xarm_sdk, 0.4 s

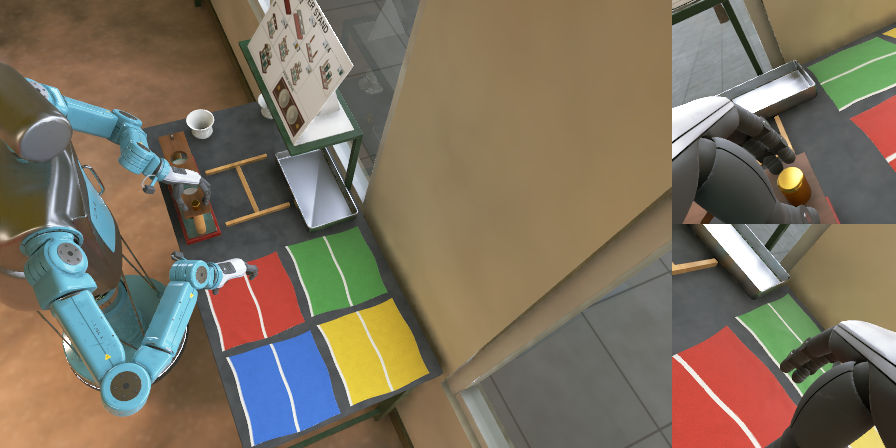R 404 -287 173, 0 0 -100, 98 18 0, 87, tips 15 -4 124, 21 97 126, 4 97 125. L 376 -17 179, 4 -35 -94, -100 -9 -1, 44, tips 15 -17 125, 22 -76 126, 5 -76 125. Base. Camera 312 -867 1500, 28 42 -86, 92 -39 10
right.set_servo_cartesian([404.1, -287.1, 173.3, -179.9, -0.1, 100.2])
right.set_gripper_position(767)
right.move_thumb(15.3, -4.4, 124.4)
right.move_index(21.3, 97.4, 125.8)
right.move_middle(4.1, 97.3, 125.5)
left.set_servo_cartesian([375.7, -16.8, 178.8, -179.4, -20.3, -85.3])
left.set_gripper_position(389)
left.move_thumb(15.3, -17.3, 124.7)
left.move_index(21.5, -76.2, 125.7)
left.move_middle(4.5, -76.2, 125.4)
base.move(0.0, 0.0, 0.0)

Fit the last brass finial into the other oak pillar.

right.set_servo_cartesian([404.4, -287.1, 173.5, -179.9, -0.1, 100.2])
right.set_gripper_position(772)
right.move_thumb(15.4, -4.3, 124.4)
right.move_index(21.2, 98.1, 125.8)
right.move_middle(4.1, 97.5, 125.5)
left.set_servo_cartesian([375.9, -16.3, 189.8, -179.8, -20.0, -85.2])
left.set_gripper_position(393)
left.move_thumb(15.5, -17.4, 124.3)
left.move_index(20.7, -76.8, 125.4)
left.move_middle(3.7, -76.8, 125.4)
base.move(0.1, -0.2, 0.0)
